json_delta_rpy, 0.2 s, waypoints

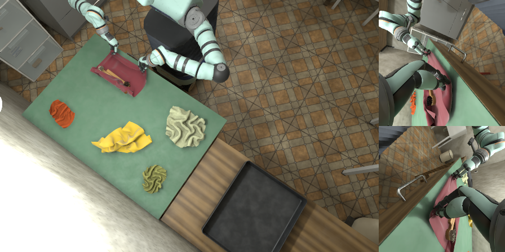R 492 -103 27, 37 0 -93, 1 100 0, 0, tips 11 36 105, 18 44 106, 2 42 104. L 485 105 26, 37 0 -93, 0 100 0, 0, tips 11 -45 102, 20 -44 106, 3 -38 105. Base. Camera 847 667 1245, -20 -15 -97, -57 82 -1

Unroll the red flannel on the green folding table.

{"right": {"position": {"x": -1.4, "y": -0.6, "z": -2.1}, "rotation": {"roll": -0.1, "pitch": -0.1, "yaw": 0.0}, "thumb": {"thumb_x": 6.9, "thumb_y": 33.4, "thumb_z": -20.6}, "index": {"index_x": -3.1, "index_y": -24.2, "index_z": -13.4}, "middle": {"middle_x": 2.9, "middle_y": -8.4, "middle_z": -4.1}}, "left": {"position": {"x": -0.7, "y": 0.5, "z": -1.4}, "rotation": {"roll": 0.2, "pitch": -0.1, "yaw": 0.0}, "thumb": {"thumb_x": 6.6, "thumb_y": -26.4, "thumb_z": -17.4}, "index": {"index_x": -6.2, "index_y": 27.0, "index_z": -15.1}, "middle": {"middle_x": 2.1, "middle_y": 10.4, "middle_z": -7.0}}}
